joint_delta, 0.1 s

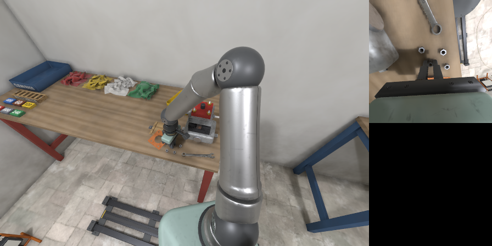R joints 12 34 35 122 -35 34 -4, 447 126 14, 0 0 -100, -79 61 0, 12. Torso joints 470. Head -10 48. Camera 10 137 679, 65 -11 -75, -17 -99 0

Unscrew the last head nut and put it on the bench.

R502498501501501501498514 E499500
